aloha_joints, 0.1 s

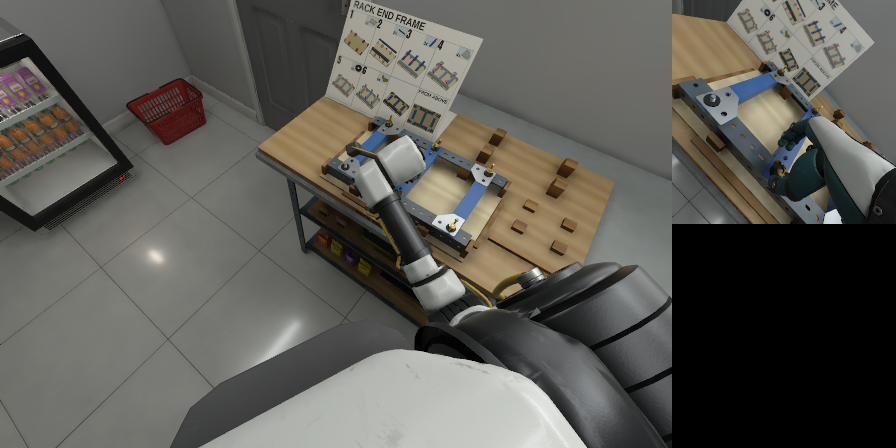R joints 6 16 104 -12 -85 49, 441 -385 102, 0 1 -100, 66 -75 0, 46, tips 15 17 124, 24 76 125, 6 79 126, -10 40 66, -22 39 59. Torso joints 440. Base. Head -26 57. Camera 53 -35 709, 48 -23 -84, -44 -90 0
[0.100, 0.274, 1.814, -0.210, -1.488, 0.857, 0.47, 0.015, 0.017, 0.124, 0.024, 0.076, 0.125, 0.006, 0.079, 0.126, -0.010, 0.040, 0.066, -0.022, 0.039, 0.059, 0.440, 0.000, 0.000, 0.000, -0.451, 1.001]

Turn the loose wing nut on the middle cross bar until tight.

[0.139, 0.283, 1.771, -0.194, -1.472, 0.824, 0.46, 0.015, 0.016, 0.124, 0.024, 0.076, 0.125, 0.006, 0.077, 0.126, -0.010, 0.040, 0.066, -0.022, 0.039, 0.059, 0.440, 0.000, 0.000, 0.000, -0.451, 1.001]
